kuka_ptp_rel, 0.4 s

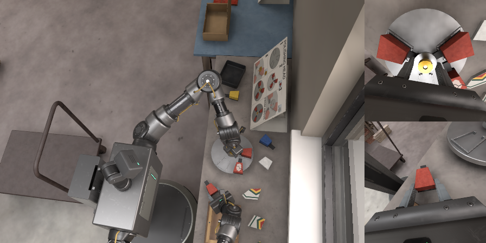R joints 90 7 -111 92 -31 35 -126, 392 101 27, -53 56 -64, 73 69 -1, 46. L joints -58 139 46 121 -60 10 31, 457 318 63, 0 0 -100, 74 -67 0, 54. Torso joints 649. Camera 535 -267 1799, -19 37 -91, 97 18 -13

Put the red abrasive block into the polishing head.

R: PTP_REL {A1 2.87, A2 3.22, A3 5.56, A4 8.06, A5 -0.71, A6 -8.22, A7 10.53}
R: GRIP(36.4)
L: GRIP(44.1)
